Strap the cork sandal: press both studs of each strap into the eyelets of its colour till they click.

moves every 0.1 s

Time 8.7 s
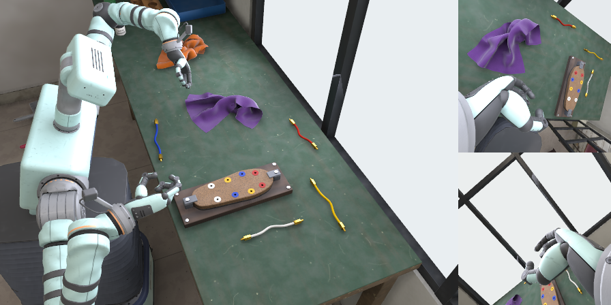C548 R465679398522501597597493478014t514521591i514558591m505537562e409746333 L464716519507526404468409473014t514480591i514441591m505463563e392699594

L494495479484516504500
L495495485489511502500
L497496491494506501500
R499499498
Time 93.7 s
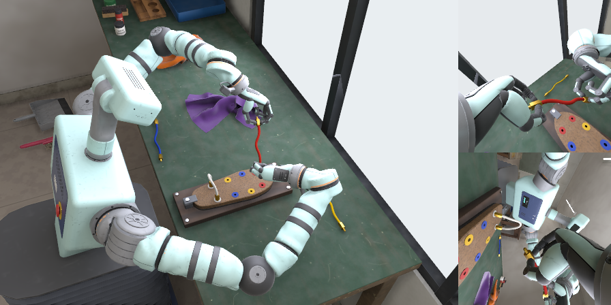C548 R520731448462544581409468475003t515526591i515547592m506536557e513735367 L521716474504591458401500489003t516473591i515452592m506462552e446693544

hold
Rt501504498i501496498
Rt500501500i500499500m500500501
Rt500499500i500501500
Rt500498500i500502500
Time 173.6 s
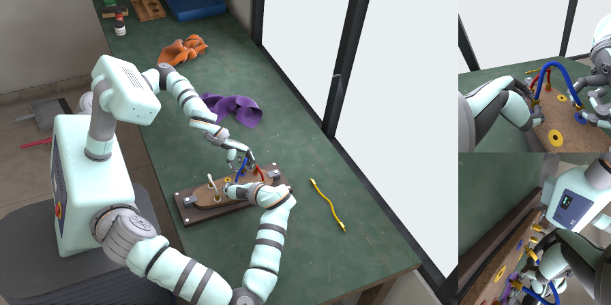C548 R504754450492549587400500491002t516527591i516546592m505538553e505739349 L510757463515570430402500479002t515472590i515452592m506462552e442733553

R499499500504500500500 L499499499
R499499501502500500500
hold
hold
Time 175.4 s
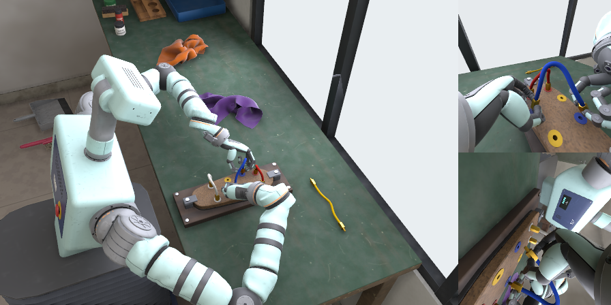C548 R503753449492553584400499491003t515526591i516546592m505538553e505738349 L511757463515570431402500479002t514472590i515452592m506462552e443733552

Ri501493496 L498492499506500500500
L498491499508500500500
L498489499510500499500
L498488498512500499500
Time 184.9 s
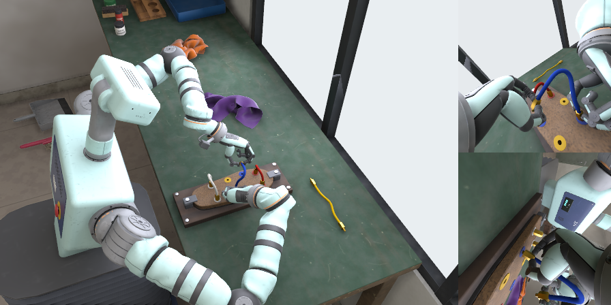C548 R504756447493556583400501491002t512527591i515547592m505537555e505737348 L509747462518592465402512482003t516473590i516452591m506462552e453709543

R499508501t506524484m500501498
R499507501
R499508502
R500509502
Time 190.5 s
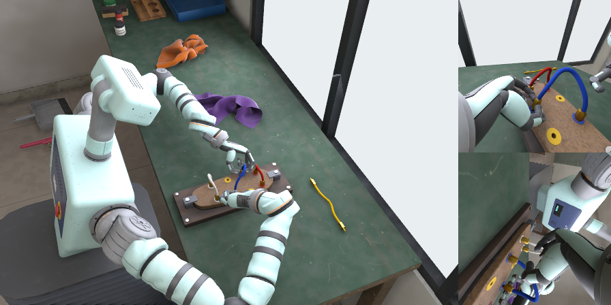C548 R504749438492556582400500491014t514521591i514559592m505536562e501731341 L510758463516562423402500479003t516473591i517452591m506462552e439740554

L499500504494499499500t501486493i502513492
L499501504496499500500i502513492
hold
Lt500487493
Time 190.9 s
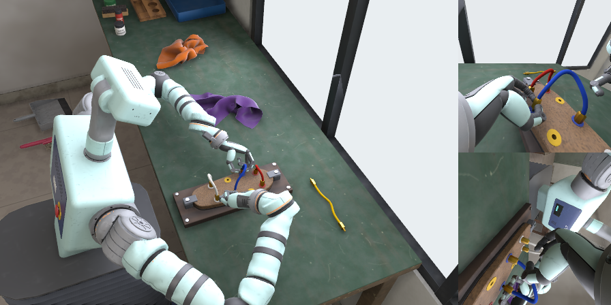C548 R504749438492556582400500491014t514521591i514559592m505536562e501731341 L510758463517556419402500479002t516472590i516452591m506462552e437743554

L498500503500500500500
hold
L499500502
hold
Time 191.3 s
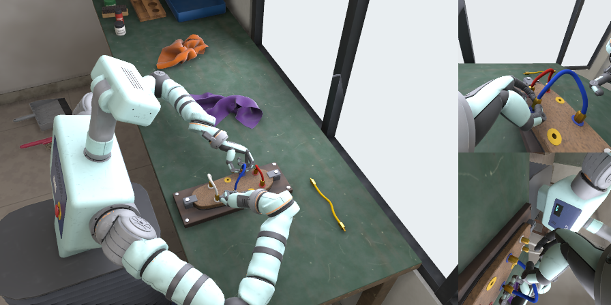C548 R504749438492556582400500491014t514521591i514559592m505536562e501731341 L510758463517556419402500479002t516472590i516452592m506462552e436743554

hold
L499501504t500484491i502515489
Lt501480488i503519485
L498502504t501479487i504519484
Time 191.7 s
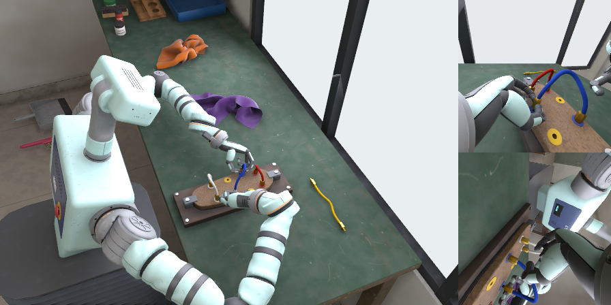C548 R504749438492556583400500491014t514521591i514559592m505536562e501731341 L510758463517556419402500479002t516472590i516452591m506462552e436743554

L498504505t501478487i504520484
L498506505
L498506504t501478486i504520485
L498506504
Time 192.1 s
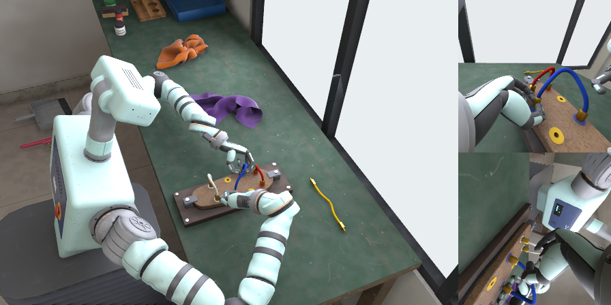C548 R504749438492556582400500491014t514521591i514559592m505536562e501731341 L510759464517556419402500479001t518471591i516452592m506462552e436744554

L498506504
L498507503
L498508503
L497509503
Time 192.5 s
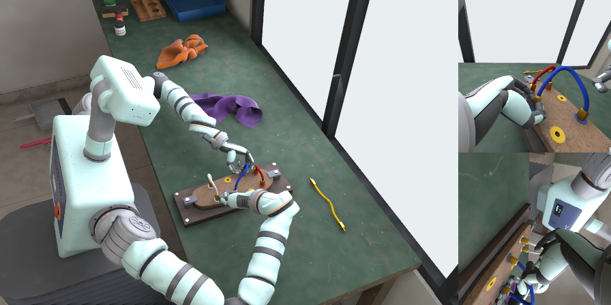C548 R504749438492556583400500491014t514521591i514559592m505536562e502731341 L511760464518556419402501479001t520470590i516452592m506462552e436744554

L497511503
L498509503
hold
hold
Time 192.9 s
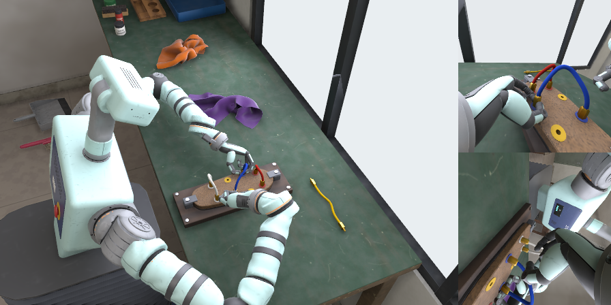C548 R504749438492556583400500491014t514521591i514559592m505536562e502732341 L510761464518556419402502479001t520470590i516452592m506462552e435745554

hold
hold
L498504502t499489494i502512493
L499501501t499500500i500501500
L499500501t500501500i500499500
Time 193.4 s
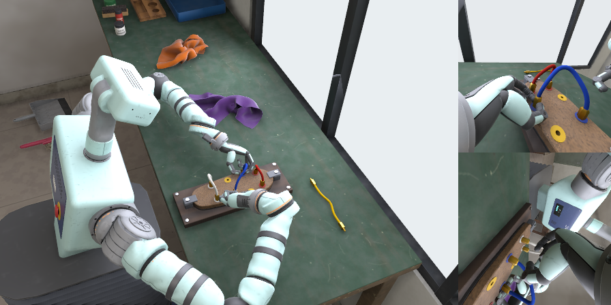C548 R504749438492556582400500491014t514521591i514559592m505536562e502732341 L510761464518556419402501479002t520471591i515452592m506462552e436745554

Lt500501500i500498500
L498499502t500501499i500497500
L498497504t500501499i500497500
L497492510t497504500i499493500m500501504
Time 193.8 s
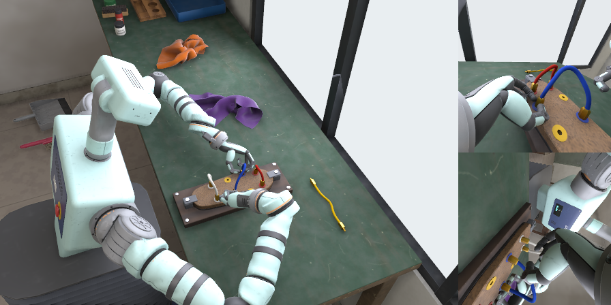C548 R504749438492556582400500491014t514521591i514559592m505536562e501731341 L510760465517556419402500479007t520475591i516449592m506462552e435744555

L496486514t496502499i499496500m500501505
L495482515t495506500i499494500m500500505
L495482514t496504500m500500505
L496486510m499500505
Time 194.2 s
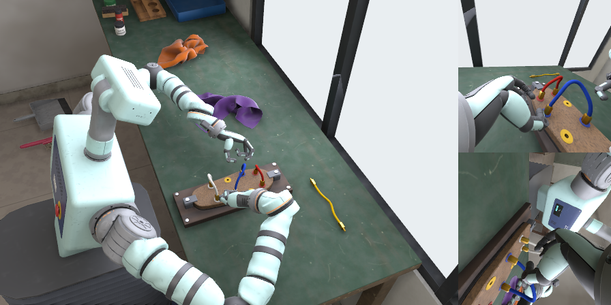C548 R504748438492556582400500491014t514521591i514559592m505536562e501731341 L509753472518556419402500479014t515480591i515442592m506463559e431738559

L498492505t499500500
L499496502
Lm500500501
hold
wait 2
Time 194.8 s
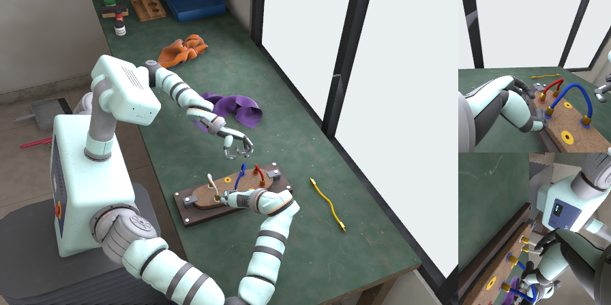C548 R504749438492556582400500491014t514521591i514559592m505536562e501731341 L508752472517556419402500479014t514479591i515442592m505463562e430736560

R499496498 L498495502
R500491495 L498490505
R500482491 L496480511500499500500
R502475489501502500500 L494472516498497502500
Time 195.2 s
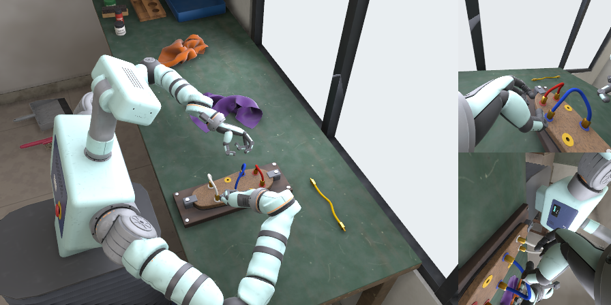C548 R504745436493556582400500491014t514521591i514559592m505536562e501729339 L508748475518556419402500478014t514479591i515442592m505463562e429732561

R506470494505505501500 L492470514495493506500
R512469504509508503500 L491474509492489511500
R519471517513512504500 L491479503490484515500
R524473527516516505500 L491483498488481517500
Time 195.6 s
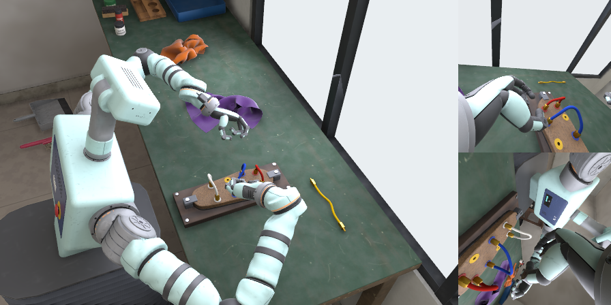C548 R510732438501545589400497503014t514521591i514559592m505536562e500728338 L505737479524550417409482463014t514479591i515442592m505463562e426725563

R529474529518519507500 L491485497487480518500
R531474529518520508500 L490485496487480518500
R533475526516521509500 L490486496487480518500
R536476523515522510500 L491486496487479519500
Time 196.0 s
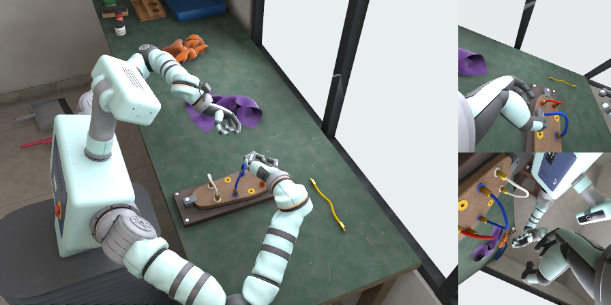C548 R525720450524524594406482528014t514521591i514559592m505536562e503735344 L501730478537541417433450445014t514479591i515442592m505463562e430720561

R539478519515522511500 L491486496486479519500
R540480515514523512500 L491486496487480518500
R541484512512523513500 L490487496487480518500
R541487509511523514500 L490487495487480518500
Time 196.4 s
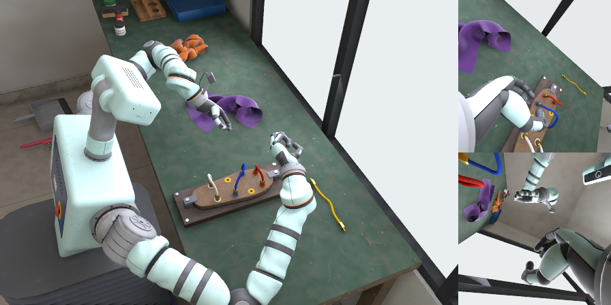C548 R541712456547513587422461549014t514521591i514559592m505536562e505739349 L499725477550538422464427442014t514479591i515442592m505463562e437714558

R542491506510523514500 L491487495487480519500
R542495503508523515500 L491487496487479519500
R540501500507523516500 L491488496487480518500
R538504498506523516500 L491488496486480518500
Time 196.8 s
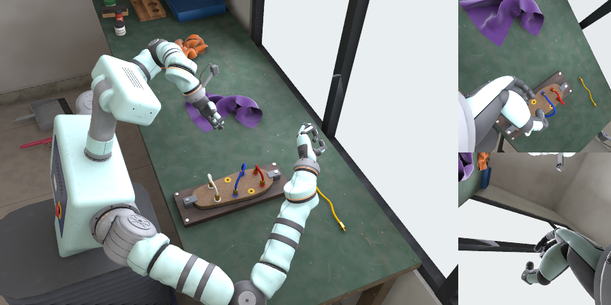C548 R564710458573518566457437564014t514521591i514559592m505536562e508734352 L495720475563540433510411456014t514479591i515442592m505463562e442710553

R537508495504523517500 L491489496486480518500
R536513493503522518500 L491489496487480518500
R532518490502522518500 L491489497487480519500
R529522488500523518500 L492490497487479519500
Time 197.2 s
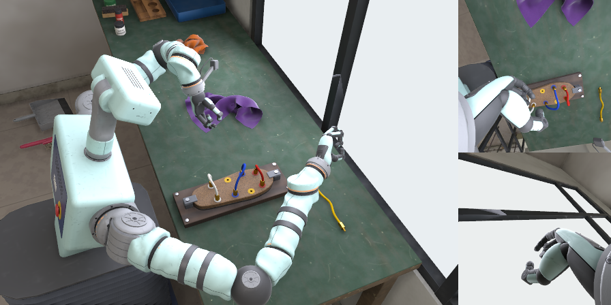C548 R580717454583535542496427568014t514521591i514559592m505536562e510720354 L491716474570546446545412483014t514479591i515442592m505463562e447709549

R525525487498523518500 L492491496487479518500
R520527487497522519500 L491491496486480518500
R515530486496521519500 L491491497486480518500
R511532486494520519500 L492492497487480518500
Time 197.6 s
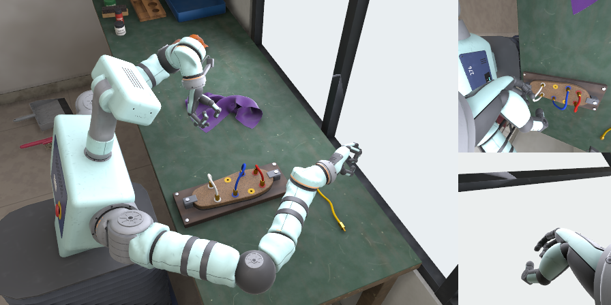C548 R590730447579559514538433564014t514521591i514559592m505536562e512714360 L488713473571557458568429518014t514479591i515442592m505463562e451711546

R506533485492520519500 L492492496487480518500
R500533485491520519500 L492492496486479518500
R495531484489519519500 L491493497487479518500
R490530484487518519500 L491494497487480519500
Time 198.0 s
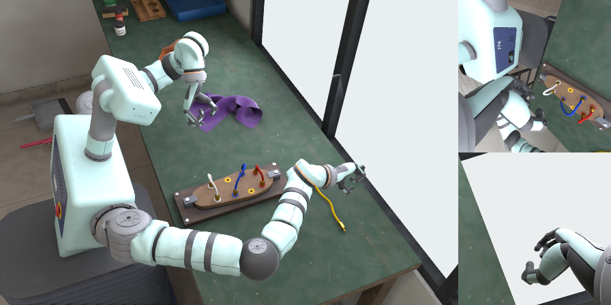C548 R590745439559579485572457555014t514521591i514559592m505536562e514712366 L485710472565569467573456553014t514479591i515442592m505463562e454717544

R486526484485516518500e504496522 L492493497486480519500e506521493
R484524483484515517500 L492493497486480518500e506523493
R483518485485513515500 L492494497488481516500e504520494
R484513488487510513500 L493496498490484515500
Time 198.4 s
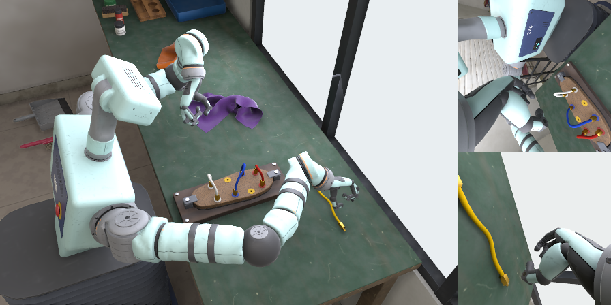C548 R584757432532584457590488543014t514521591i514559592m505536562e515711374 L481708471554579470561488579014t514479591i515442592m505463562e456725541

R488506492490507509500 L495496498493489510500
R493503496494504505500 L497498499496494505500
R497500498
R498499499
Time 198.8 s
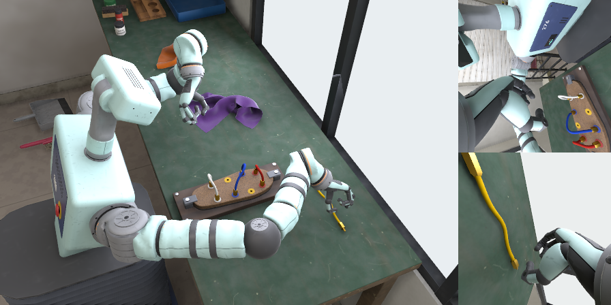C548 R580759429521582447593500537014t514521591i514559592m505536562e515711377 L480708470549582470552500585014t514479591i515442592m505463562e456728540

L499498499500500500500
hold
hold
hold
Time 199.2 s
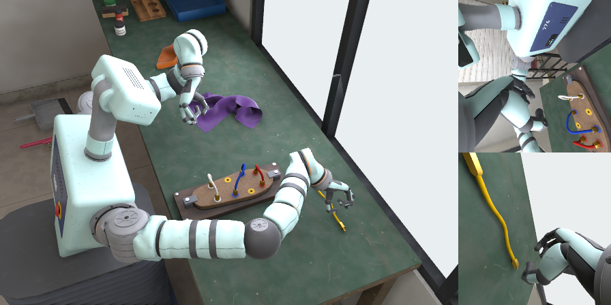C548 R580759429521582447593500537014t514521591i514559592m505536562e515711377 L480707470549582470552500585014t514479591i515442592m505463562e456728540

Le494495508
Le484483520
L498499500e477473526
Le473468526
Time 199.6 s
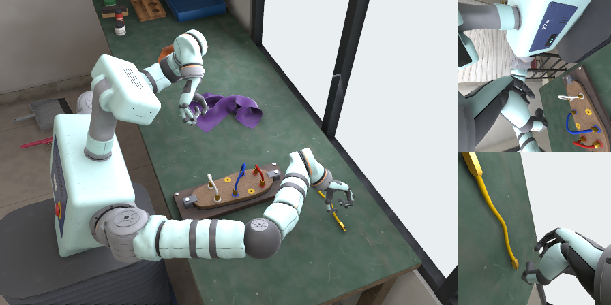C548 R580759429521582447593500537014t514521591i514559592m505536562e515710377 L480708470549582470552500585014t514479591i515442592m505463562e451721547

Le472465523
Le472463518
Le473462512
Le475465508
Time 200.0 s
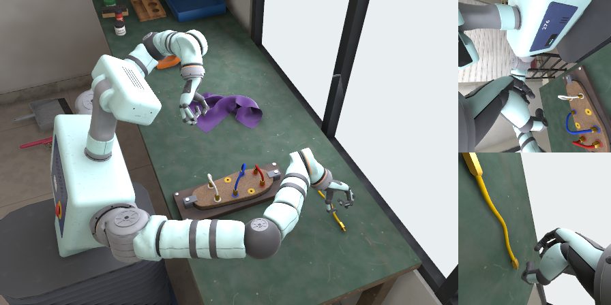C548 R580759429521582447593500537014t514521591i514559592m505536562e515711377 L480708470549582470552500585014t514479591i515442592m505463562e438704555

L498498500e484477503
hold
hold
hold
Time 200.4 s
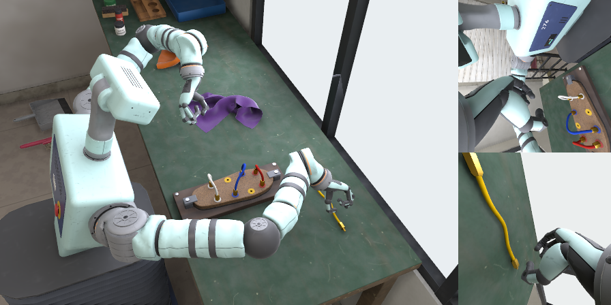C548 R580759429521582447593500537014t514521591i514559592m505536562e515710377 L480707470549582470552500585014t514479591i515442592m505463562e434698556

hold
R499500498
R499503496
R500510493
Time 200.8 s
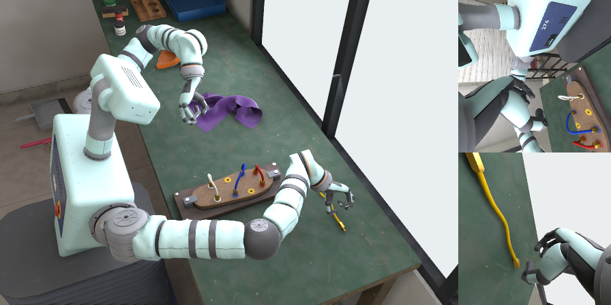C548 R580761428521582447593500537014t514521591i514559592m505536562e515711377 L480707470549582470552500585014t514479591i515442592m505463562e434698556

R501515490500501500500
R502517489
R502517489
R501514491
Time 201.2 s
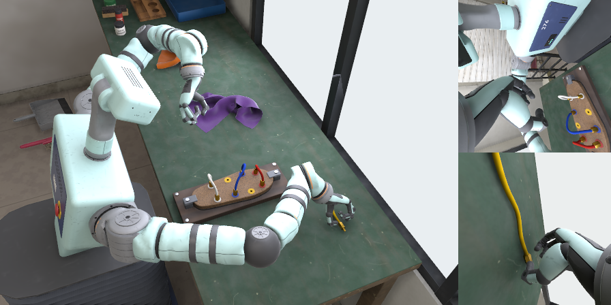C548 R582769423521582446593500536014t514521591i514559592m505536562e515714374 L480708470549582470552500585014t514479591i515442592m505463562e434698556

R500510493
R500504496
R500501498
hold
hold
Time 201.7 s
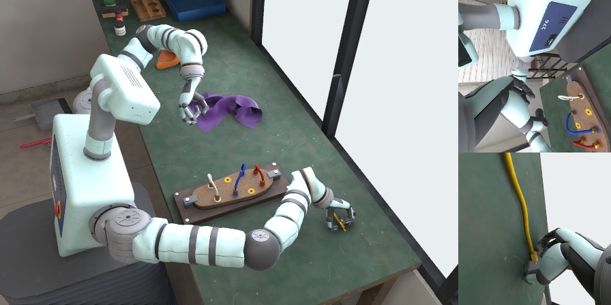C548 R582771422521582447593500536014t514521591i514559591m505536562e515716373 L480707470549582470552500585014t514479591i515442592m505463562e434698556

Rt501503500i500497500
Rt501505500i500495500
hold
Ri501495500
Ri500495500
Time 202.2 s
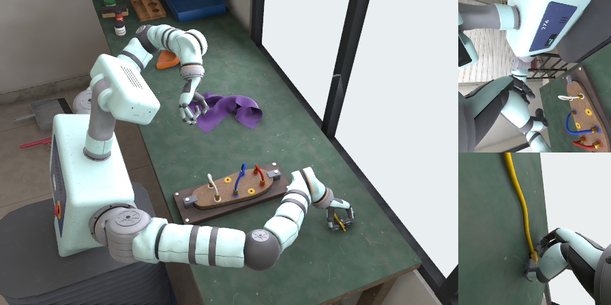C548 R582771422521582447593500536007t514525591i515554591m505536562e515716373 L480708470549582470552500585014t514479591i515442592m505463562e434698556

Rt500501500
Rt500502500i500495500
Rt500503500i500495500
Rt500500499i500499499
Rt501504497i501495497m500500499
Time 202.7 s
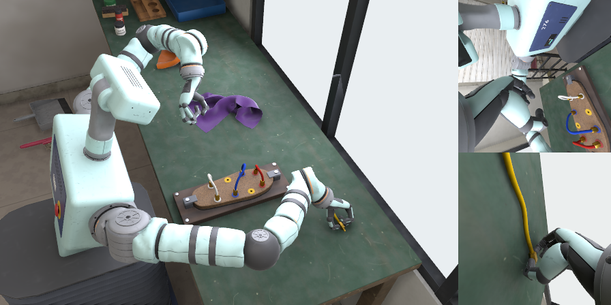C548 R582771422521582447593500536004t514526591i515550592m505536562e515716373 L480708470549582470552500585014t514479591i515442592m505463562e434698556

Rt502509495i502492495m500500497
Rt502510495i502490495
Rt501511496i502490495m500500497
Rm500500497
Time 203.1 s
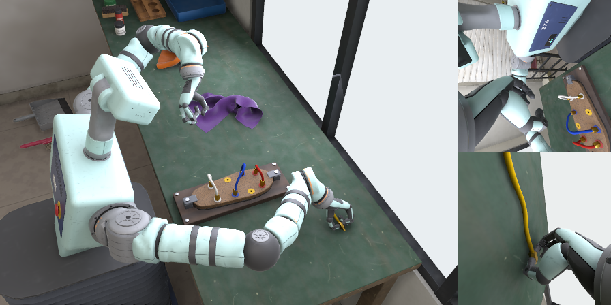C548 R582771422521582447593500536002t515527590i516548590m506536559e515716373 L480708470549582470552500585014t514479591i515442592m505463562e434698556

hold
Ri501490495m500500497
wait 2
Rt501511495m500500498
R499498500
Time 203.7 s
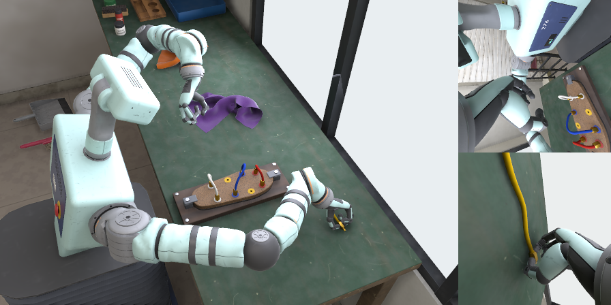C548 R582771422521582447593500536002t515528590i517548591m506537554e515716373 L480708470549582470552500585014t514479591i515442592m505463562e434698556

R499495500
R498490500t501509496i500491496m500501499
R498484499t501505498i500495498m500501499
R498478500t501504498i500496499
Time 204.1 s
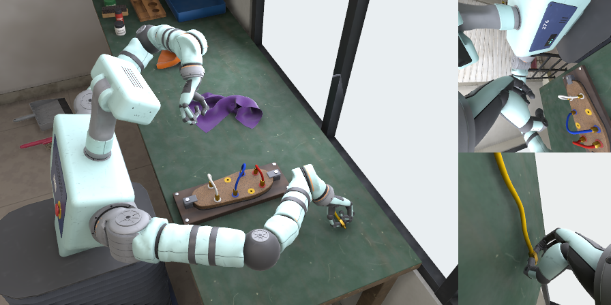C548 R582767422521582447593500537003t515527591i515548591m506537553e515715372 L480708470549582470552500585014t514479591i515442592m505463562e434698556

R496472501501499501500i501496498
R493468502502499502500
R488463503503497502500
R483460505505495504500e495479491
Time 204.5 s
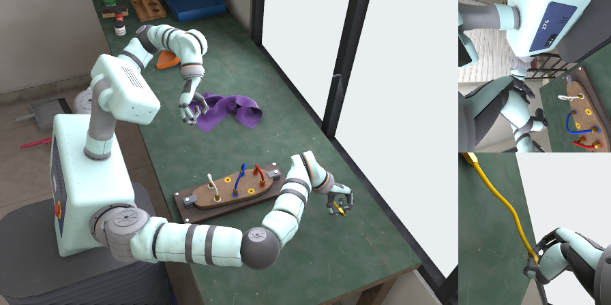C548 R578752423521584451592501540003t515527590i516548591m506537553e514708370 L480708470549582470552500585014t514479591i515442592m505463562e434698556

R477460506507493506500t500506497i501495498
R472460508508492507500t500507497
R466462510510490509500t500508496i501493497
R462466512512488511500t500509496i501492496
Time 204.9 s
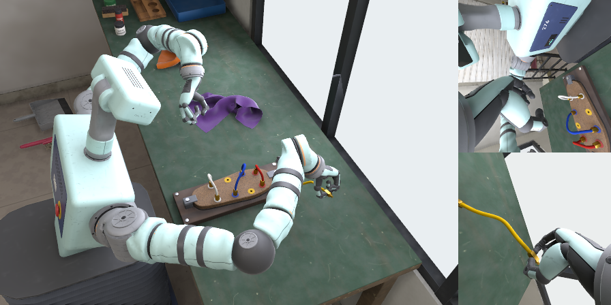C548 R565737428517592465585505553003t515527590i516548591m506537553e510700363 L480707470549582470552500585014t514479591i515442592m505463562e434698556

R458470513513487512500t501510495i501491495
R456473514513487512500t501511494i502490494
R455476514514486512500
R455480514514486513500t501512494
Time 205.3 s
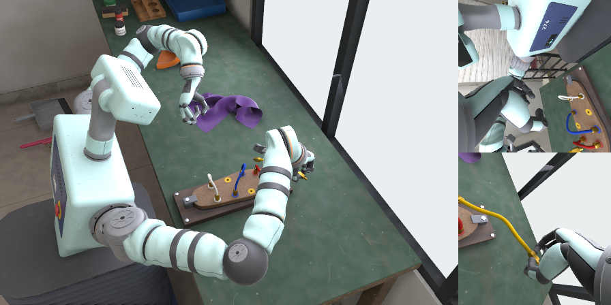C548 R549727434507598484573506568002t515528590i516548591m506537553e506696355 L480707470549582470552500585014t514479591i515442592m505463562e434698556

R458485514513487513500
R462488513513488511500
R467491511511490510500
R472493509509491508500
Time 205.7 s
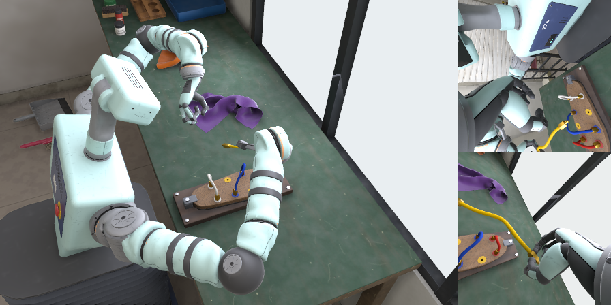C548 R530722441492600503557502582002t515528590i516548591m506537553e504696351 L480708470549582470552500585014t514479591i515442592m505463562e434698556

R479496506507493506500
R486497505505496505500
R491498503503498503500t502510496i501491496
R495498502501499502500t501506498i500494498
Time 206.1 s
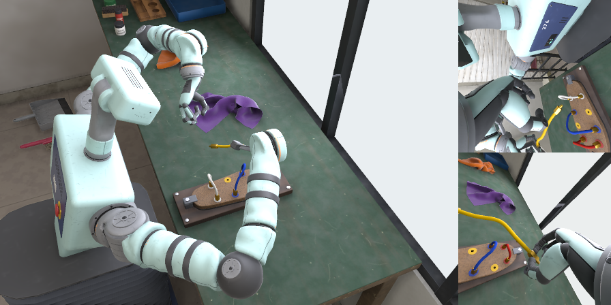C548 R525721443486599509553500585002t515528590i516548591m506537553e503697349 L480708470549582470552500585014t514479591i515442592m505463562e434698556

R497498501500499501500t501505498i500495498
hold
hold
R499499499
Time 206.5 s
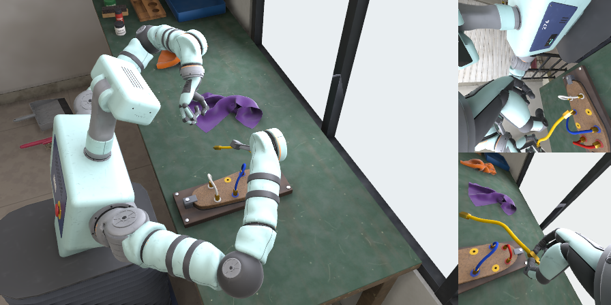C548 R525721443485599508552500585003t515527591i515548592m506537553e503697349 L480707470549582470552500585014t514479591i515442592m505463562e434698556

hold
hold
hold
hold
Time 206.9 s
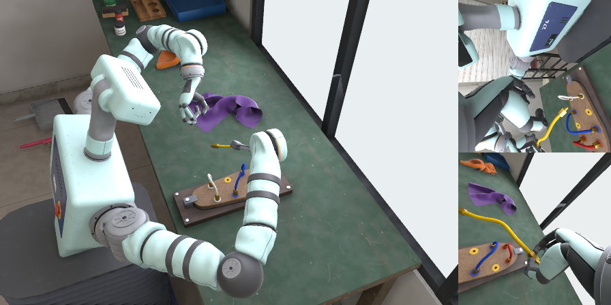C548 R525721443485599508552500585003t515527591i515548592m506537553e503697349 L480708470549582470552500585014t514479591i515442592m505463562e434698556

hold
hold
hold
hold
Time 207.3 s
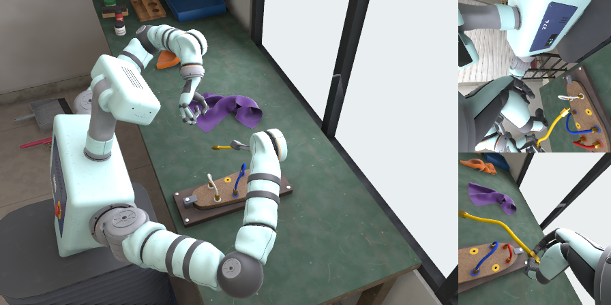C548 R525721443485599508552500585003t515527591i515548592m506537553e503697349 L480708470549582470552500585014t514479591i515442592m505463562e434698556

hold
hold
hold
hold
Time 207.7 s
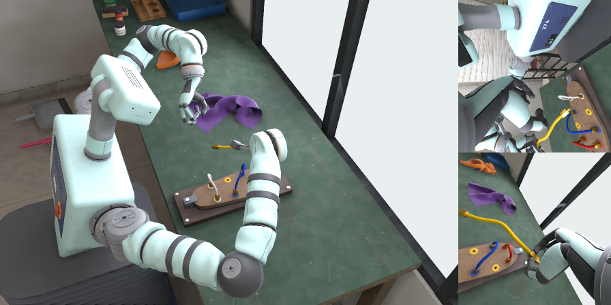C548 R525721443485599508552500585003t515527591i515548592m506537553e503697349 L480708470549582470552500585014t514479591i515442592m505463562e434698556

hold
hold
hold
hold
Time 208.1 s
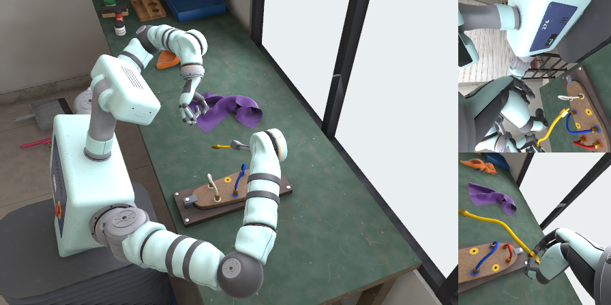C548 R525721443485599508552500585003t515527591i515548592m506537553e503697349 L480708470549582470552500585014t514479591i515442592m505463562e434698556

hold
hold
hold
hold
